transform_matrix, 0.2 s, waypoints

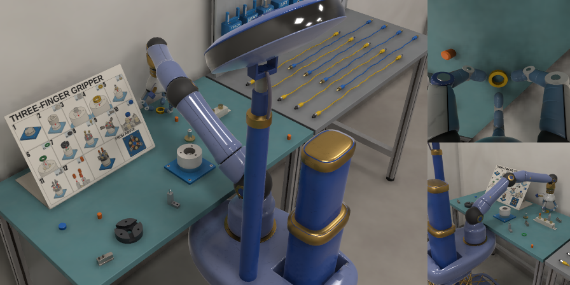R 637 -161 12, 0 0 -100, 100 3 0, 46, tips 0 -31 133, 27 16 133, -27 15 132. Base. Camera -679 967 1170, 54 -58 -61, -73 -68 1
matrix: -0.031 1.000 0.003 0.637 1.000 0.031 0.002 -0.161 0.002 0.003 -1.000 0.012; gripper: 0.046; thumb: 0.000 -0.031 0.133; index: 0.027 0.016 0.133; middle: -0.027 0.015 0.132
base: 0.000 0.000 0.000

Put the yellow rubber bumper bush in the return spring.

matrix: -0.034 0.999 0.003 0.636 0.999 0.034 -0.001 -0.161 -0.001 0.003 -1.000 0.004; gripper: 0.047
